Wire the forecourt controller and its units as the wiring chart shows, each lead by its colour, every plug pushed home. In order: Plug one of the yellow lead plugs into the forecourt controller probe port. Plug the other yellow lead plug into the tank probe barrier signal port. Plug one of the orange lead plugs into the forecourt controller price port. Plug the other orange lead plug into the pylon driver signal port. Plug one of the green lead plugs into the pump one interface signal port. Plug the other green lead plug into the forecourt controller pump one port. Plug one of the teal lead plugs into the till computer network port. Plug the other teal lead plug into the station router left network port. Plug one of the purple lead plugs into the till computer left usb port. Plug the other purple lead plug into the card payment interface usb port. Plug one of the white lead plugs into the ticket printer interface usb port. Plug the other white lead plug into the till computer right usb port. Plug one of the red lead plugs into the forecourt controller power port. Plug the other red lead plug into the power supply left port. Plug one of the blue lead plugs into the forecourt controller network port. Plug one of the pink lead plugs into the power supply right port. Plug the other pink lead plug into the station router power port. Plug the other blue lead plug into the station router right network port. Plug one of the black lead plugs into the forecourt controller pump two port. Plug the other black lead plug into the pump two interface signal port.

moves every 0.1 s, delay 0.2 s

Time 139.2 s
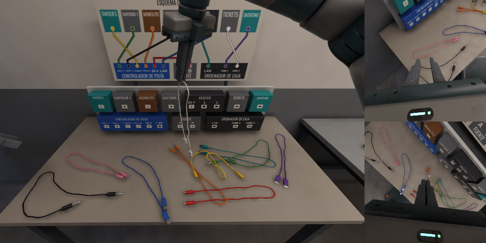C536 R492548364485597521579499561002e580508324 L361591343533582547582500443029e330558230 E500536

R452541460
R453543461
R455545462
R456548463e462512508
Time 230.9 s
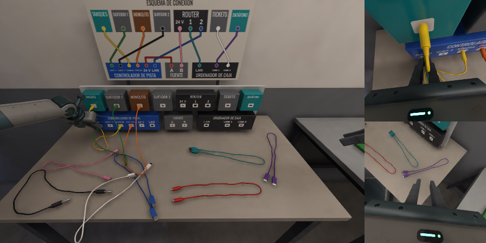C536 R634589343468582547582500557029e664557230 L381634419500583556600500499013e356553304 E500536

hold
hold
hold
hold
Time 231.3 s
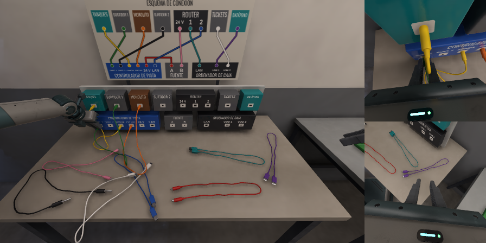C536 R634589343468582547582500557029e664557231 L381634419501584555600500499013e357552305 E500536

L499500514
hold
hold
hold
L499500516
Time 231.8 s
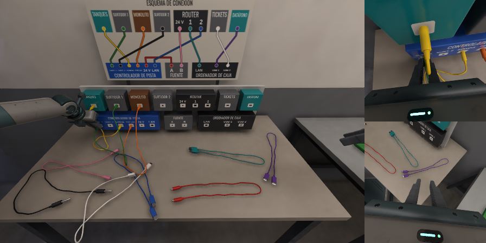C536 R634589343468582547582500557029e664557231 L381634419500584554600500500013e358552306 E500536

L499500517505500500500
L499500520
L499500522
L499500523
L499499523
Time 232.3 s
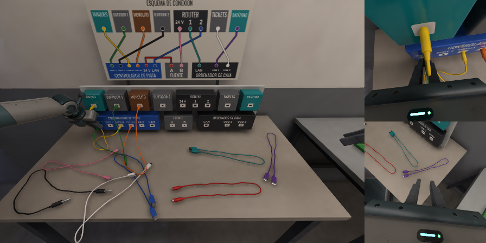C536 R634589343468582547582500557029e664557231 L381634420501584554600500499014e358553307 E500536

L499499522
hold
hold
hold
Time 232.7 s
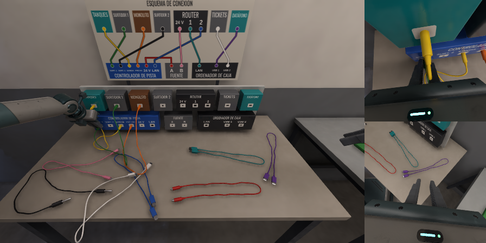C536 R634589343468582547582500557029e664557231 L381634421501584554600500499014e359553308 E500536

L498499518
L499499516
L499499515
hold
hold
